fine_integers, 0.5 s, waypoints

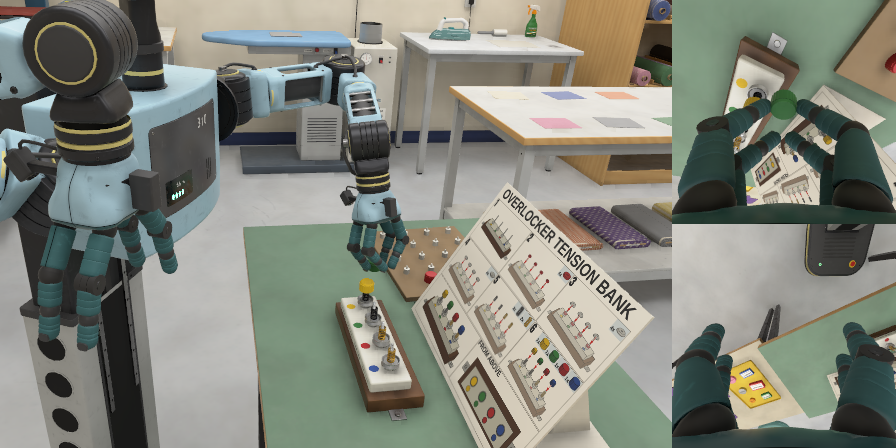R 260 -397 348, 0 0 -100, 0 100 0, 112, tips 19 -66 131, 19 66 131, -19 66 131, -19 -66 131. L 411 148 120, 21 -14 -97, 59 81 1, 22, tips 19 18 131, 19 -19 131, -19 -11 128, -19 9 128. Base. Camera 578 -807 660, -23 87 -44, 96 28 5
25984,-39688,34838,15,-31394,6,11170,1858,-6584,13116,1857,6570,13121,-1857,6570,13121,-1857,-6569,13122,41094,14779,12036,9035,27489,-1053,2154,1868,1836,13055,1857,-1938,13134,-1857,-1097,12832,-1857,883,12842,0,0,0

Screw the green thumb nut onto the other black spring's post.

25978,-39822,34793,14,-31408,-37,11170,1858,-6583,13117,1857,6567,13123,-1857,6567,13123,-1857,-6567,13123,43591,5819,11962,4183,28504,-531,670,1869,1308,12986,1857,-1053,12889,-1857,-1084,12832,-1857,879,12847,-18,5,0
